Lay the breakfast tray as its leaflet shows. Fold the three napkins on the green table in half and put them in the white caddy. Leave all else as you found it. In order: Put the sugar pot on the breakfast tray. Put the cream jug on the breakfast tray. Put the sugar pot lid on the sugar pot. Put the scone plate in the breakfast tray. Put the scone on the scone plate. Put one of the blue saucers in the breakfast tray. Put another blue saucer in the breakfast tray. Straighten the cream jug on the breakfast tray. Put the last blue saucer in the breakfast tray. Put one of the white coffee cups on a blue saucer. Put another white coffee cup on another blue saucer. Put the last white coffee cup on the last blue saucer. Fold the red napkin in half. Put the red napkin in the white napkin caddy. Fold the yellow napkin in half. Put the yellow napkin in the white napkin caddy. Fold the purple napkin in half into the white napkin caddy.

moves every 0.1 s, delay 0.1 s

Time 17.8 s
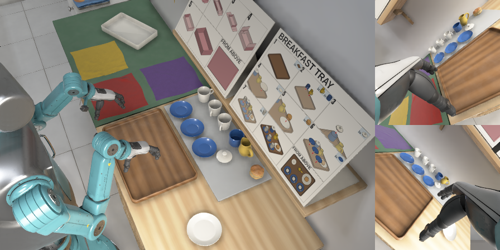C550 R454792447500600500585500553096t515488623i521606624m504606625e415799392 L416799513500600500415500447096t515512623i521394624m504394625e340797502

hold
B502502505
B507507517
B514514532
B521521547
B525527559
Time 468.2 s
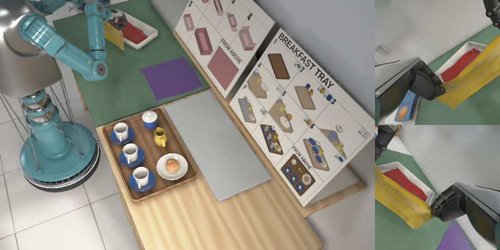C550 R408806663509599509566487574000t515542623i522552625m504552624e388805581 L373809696509599509434513426001t514467624i518453624m504450623e291801690

R504499509 L501499506501497500500
R502500504
hold
L500500500
hold
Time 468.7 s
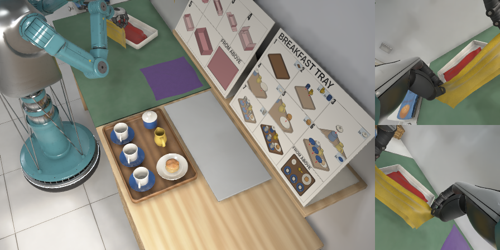C550 R409806666509599510564486576000t515542623i522552625m504552624e390804583 L374809699509599511437514424001t514467624i518453624m504450623e292801690

hold
hold
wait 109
R502500502 L502500502
R504500505 L505500505
R508499509500499500500 L509500509
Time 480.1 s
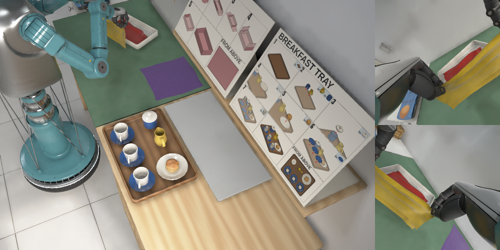C550 R410806667509599510564486576000t515542623i522552625m504552624e390803583 L374809699509599511437514424001t514468624i518453624m504450623e292800690

R512499513 L512501512499499500500
R514500514 L513501514
R514501514 L514501515
R513501514 L512501514
R512502513501500500500 L511502512
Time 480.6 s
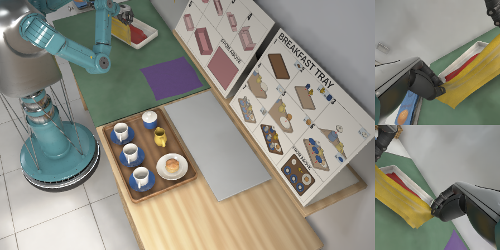C550 R415806673509599510563486577000t515542623i522552625m504552624e392801588 L380810705508599510437513423001t514468624i518453624m504450623e295798691

R511504511 L510503510
R509505510 L508504509
R507506508 L507505507
R506507506 L505507506e500498503
R504509503 L503508503
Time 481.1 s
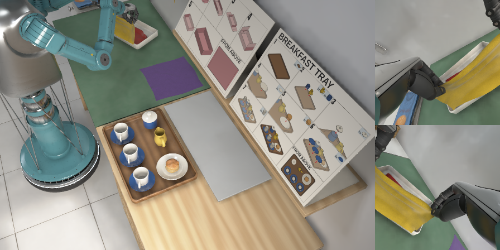C550 R421809679509599511563486576000t515542623i522552625m504552624e392799591 L385812711508599510437513423001t514468624i518453624m504450623e298796692

R502511502 L501509502
R500512501 L500510501
R500512500 L500510500
R500511500 L501509500
R501510500 L501507501
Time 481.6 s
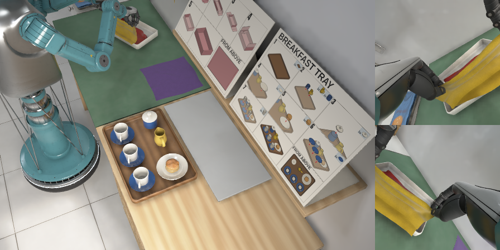C550 R421814680509599511563486576000t515542623i522552625m504552624e391800590 L385817711508599510437513423001t514468624i518453624m504450623e297797692

R501509501 L501506501
R501509501e502500497 L500506501
R500508501 L501505501
R501507500 L501504501
R500506501 L501503501
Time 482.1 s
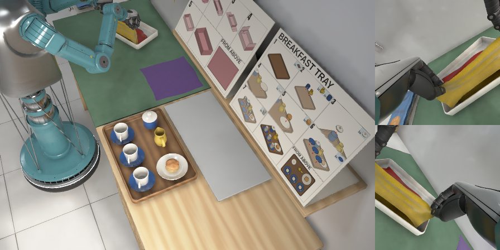C550 R422819680509599511563486576000t515542623i522552625m504552624e391801589 L386820712508599510437513423001t514468624i518453624m504450623e296798691

R500504501
hold
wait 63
R500501500 L500501500
R501502500 L501502501
R501505500 L501504501
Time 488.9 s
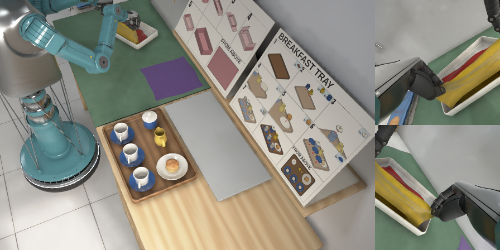C550 R422820680509599511563486576000t515542623i522552625m504552624e391801589 L386820712509599510437513423001t514468624i518453624m504450623e296798691

R502506501 L502505502501500499500
R503507502 L502506502
R503507504 L503506504
R504507505 L504506505
R505507506e505495503 L505506506
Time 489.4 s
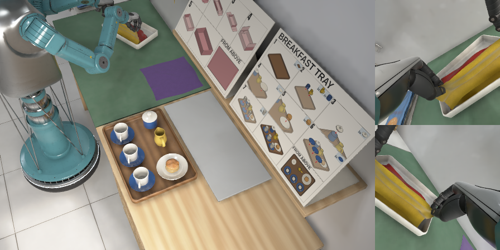C550 R423823681509599511563486576000t515542623i522552625m504552624e390801589 L387823713509599511437514423001t514468624i518453624m504450623e296798691

R505507506e508493502 L506506506
R506507506e508494502 L506507507
R506507507 L505507507
R506508507 L505507507
R505507507 L506507507
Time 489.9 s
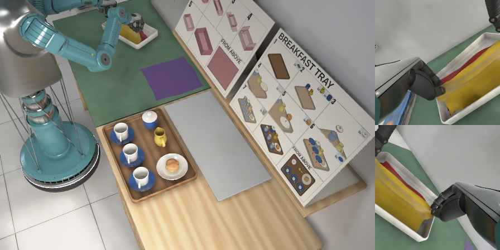C550 R426827684509599511563486576000t515542623i522552625m504552624e393799590 L390826717509599511437514423001t514468624i518453624m504450623e298797691

R505508506500500499500 L506508507
R505508506 L507508508501500499500
R506508506501500499500 L507509508
R506508507 L506509507501501499500
R505508507 L506509507
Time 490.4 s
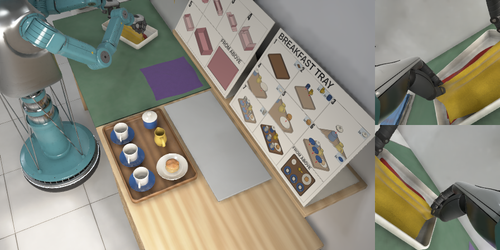C550 R428831687510599511563485576000t515542623i522552625m504552624e393798593 L393830720510599512437515423001t514468624i518453624m504450623e300796691

R504508506501500499500 L506509507501500499500
R505509506 L505509507
R505509505501500499500 L505509506502500499500
R505508506502500499500 L505509506
R504508506 L505509506501500499500
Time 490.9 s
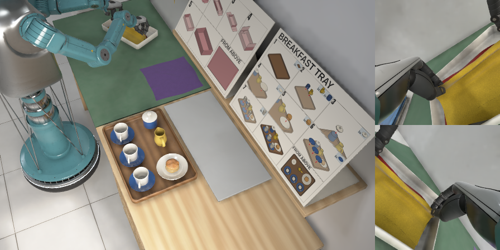C550 R431835691511599512563484576000t515542623i522552625m504552624e392797596 L396835724511599513437517424001t514468624i518453624m504450623e302795690

R504508505501500499500 L505508506501500499500
R503506504 L503506504501500499500
R503504502 L502504502
hold
hold
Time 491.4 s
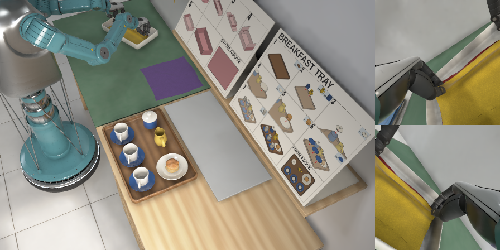C550 R433839693512598514562481576000t515542623i522552625m504552624e391796598 L398839727512598515438519424001t514468624i518453624m504450623e304794689

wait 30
R500501501 L501501501
R500502501501500500500 L501502501
R501503502501500499500 L501503501
R502504502501500499500 L502503502501500499500
R502504504 L502503503
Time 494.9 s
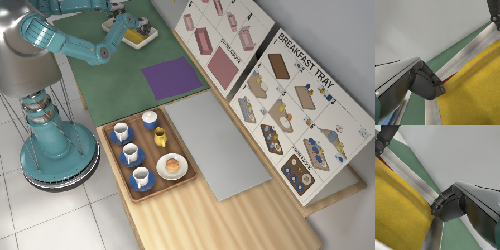C550 R434840694513598515562480576000t515542623i522552625m504552624e391796598 L398840727512598515438519424001t514468624i518453624m504450623e305794689

R502504503501500500500 L502504503
R501503502
R501503501 L501502501
hold
hold
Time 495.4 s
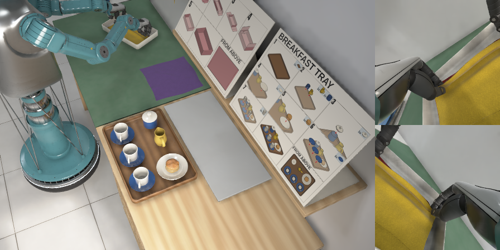C550 R434842695513598516562479576000t515542623i522552625m504552624e391796600 L399841728513598516438520424001t514468624i518453624m504450623e305794689

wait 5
Rt502510496i498493497m500499499 Lt502487496i502509496m500500501
R501500501t501501499i499501499m500505500 L501500501t502494499i502500500m500493502
R502500502t501489501i499511500m500512501 Lt501502500i502485502m500486502
R502499503t501485502i500514501m500514502 L502499502501500500500t500506501i501479502m500484502
R502499503t501485502i500513501 L502499502t500509501i501480500m500489501
R503499503500500499500t500492501i500507501 L502499502t500506500i501490499
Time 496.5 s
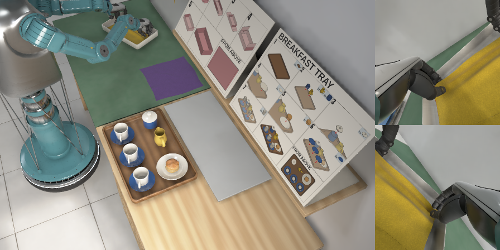C550 R435842696513598516562479576013t515534624i521561625m504562625e391795601 L400841729513598516438521425013t515468624i520442626m504438625e306793689

R503499503t500497500i500502500m500502500 L501499501t500502500
R502497503 L501497501
R501495502 L501494501
R501493501 L501492501i500500501
R501490501 L500491501
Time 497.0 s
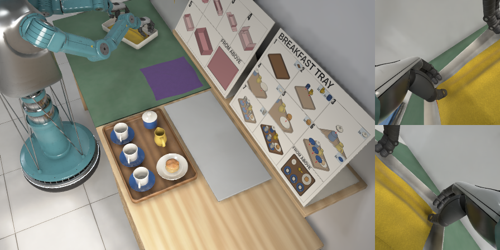C550 R436840697514598516562479576026t515526624i521567625m504567626e391794602 L400840730513598516438521425026t515474624i521432625m504433626e307792689

R501489501 L500490500
R500486500 L499487499
R498485497499500501500 L497485497499500500500e496498506
R496482496 L496483496499500501500e496498507
R496481495499500501500 L496482495499500501500e497498506
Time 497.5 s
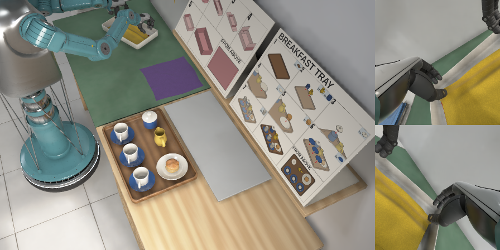C550 R436834697513598516562479576026t515526624i521567625m504567626e392793602 L400834729513598516438521425026t515474624i521432626m504433626e306792691

R496482494 L496482494499500501500
R496482495499500501500 L495482495499500501500
R496485495 L496486496499500501500
R498489497499500501500 L498490497499500501500
R499495498 L499495498
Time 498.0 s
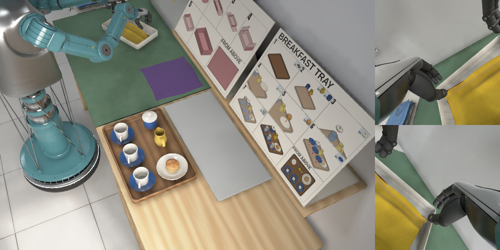C550 R434825695512598515562481576026t515526624i521567625m504567626e394793599 L398825726512598515437519424026t515474624i521432626m504433626e304791693

hold
hold
hold
B499496496
B495484485
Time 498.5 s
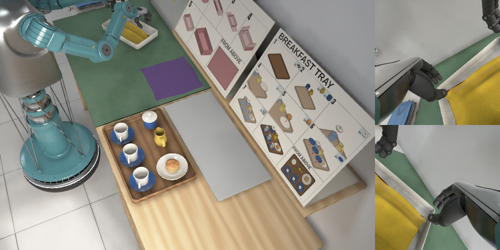C550 R434824694511598514562482576026t515526624i521567625m504567626e394793599 L398824726511598514437518424026t515474624i521432626m504433626e304791693

B490469470
B486458458
B484453454
B486457458
B490468469
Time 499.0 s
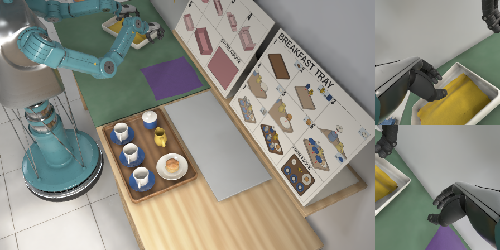C550 R454824656513598512572482567026t515526624i521567625m504567626e402793572 L422824693513598512428518433026t515474624i521432626m504433626e323791675

B495484484
B498491491
B499483484
B498467470
B496454459
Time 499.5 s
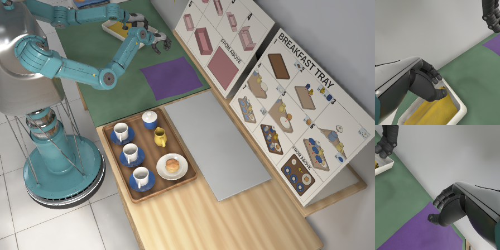C550 R463823636514598511577482562026t515526624i521567625m504567626e405793553 L435824675514598511423518439026t515474624i521432626m504433626e335791662

B495449456
B496453460
B497465469
B499482483
L499500503
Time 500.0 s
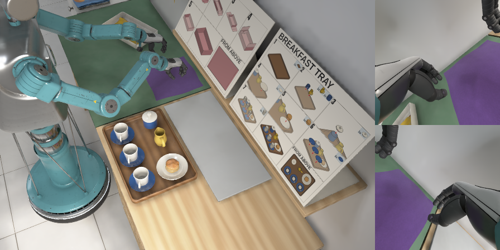C550 R482824591515598510585482550026t515526624i521567625m504567626e412793517 L459824633515598510415518450026t515474624i521432626m504433626e359791636

hold
hold
hold
hold
hold
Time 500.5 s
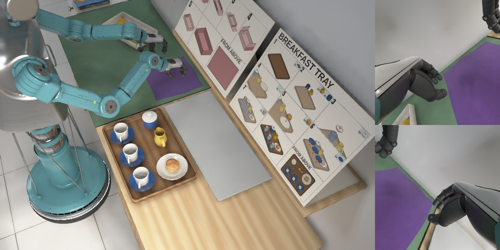C550 R482824591515598509585482550026t515526624i521567625m504567626e413793516 L459824634515598509415518450026t515474624i521432626m504433626e360791635

hold
R500503500500501501500t500495500i500506500m500505500 L501503501500501501500t500505500i500495500m500494500
R501507500499502502500 L502507502499501502500
R502513500498503504500i500504500 L503513504498502504500
R502518500497504505500t500498500m500502500 L504518506497504505500t500502500
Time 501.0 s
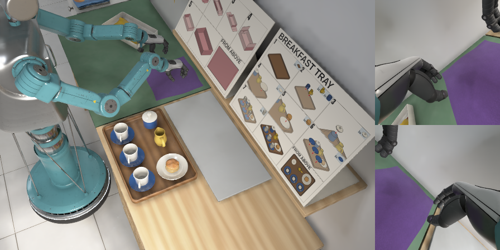C550 R482826591514599508586484549035t515522624i521572625m504572626e413793517 L459826634513599508414516451035t515478624i521428626m504428626e360791635

R502522501496504506500 L505521508496505506500
R502524501496504507500t500499500 L505522509496505506500
R503522500497504506500 L504522507497504506500
R502520500498504505500 L504520505498503505500
R501516500 L503516502498502503500
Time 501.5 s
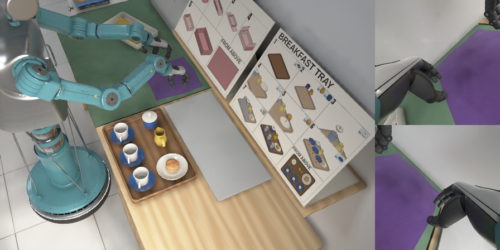C550 R483837591503600501590497543037t515521624i521573625m504573626e413790523 L461837638503600502410503457037t515479624i521427626m504427626e364787634

R501513500499501501500 L501514502
R500511500 L500512501
R500510500 L500511500500500501500
R500508500 L500507500
R500505500500500501500 L500504500
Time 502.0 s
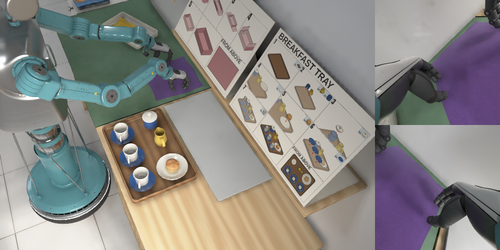C550 R483843591501600500591499541037t515521624i521573625m504573626e412788526 L462843638500600500409500458037t515479624i521427626m504427626e367785631

hold
L500501500
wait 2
L500500500
R500501500 L500501500
R500503500 L500503500
R500504500 L500505500
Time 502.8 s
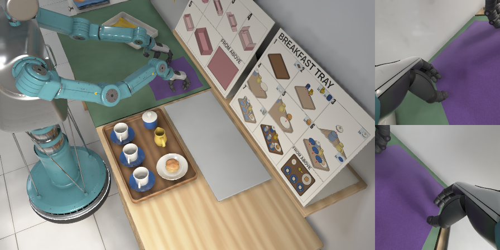C550 R483844591500600500591500541037t515521624i521573625m504573626e412788527 L462844638500600500409500458037t515479624i521427626m504427626e367785630

R500504500 L500504500
R500503500 L500503500
R500503500
L500503500
R500503500 Li500499499
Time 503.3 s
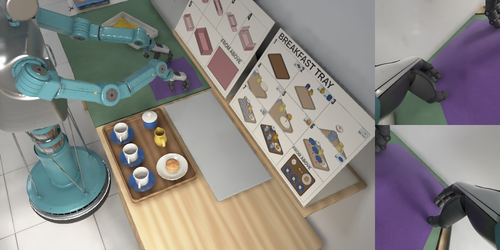C550 R483846591500600500591499541037t515521624i521573625m504573625e412788528 L462845638501600500409501458036t515479624i521428626m504427625e368785630

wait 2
Lt501500500
hold
Li500501501
Rt501503500i500497500m500497500 Lt501498500m500503500
R499503499t500505500i500495500m500495500 L498503499t500495500i500504500m500505500
R498503499i500495500 L497503499i500506500
R497503498t500506500i500495500m500495500 L496503499t500496500m500505500
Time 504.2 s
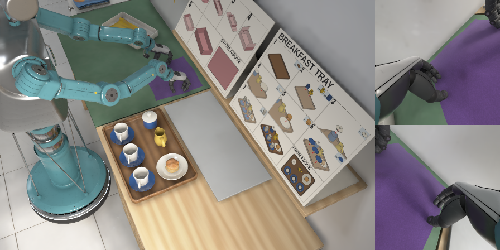C550 R483845591500600500591500542035t515521625i521570625m504571625e412788527 L462845638501600500409501458035t515478624i521427626m504429625e367785630

R497503498t501506500i500495500m500495500 L497503499t500496500i500505500m500505500
R497503498t501505500i500495500m500495500 L497503499t500496500i500506500m500506500
Rt501506500i500495500m500495500 Lt500496500i500506500
Rt500506500i500495500m500495500 L497504500t500496500i500506500m500501499
Rt500506500i500495500m500494500 L498504500t500496500i500506500
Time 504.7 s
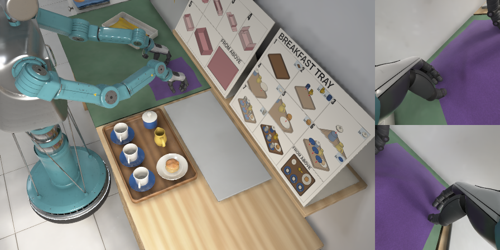C550 R482845591500600500591500542021t515527625i521562626m504563626e412789526 L461845638501600501409501459021t515472624i521438626m504434626e366786631

Rt500507500i500494500m500494500 Lt500496500i500506500
Ri500494500m500494500 Lt500496500i500502499
Rt501503499i500494500m500494500 Lt500496500i500502499
R501503500i500494500m500494500 Lt500496500
Ri500494499m500494500 Lt500495500
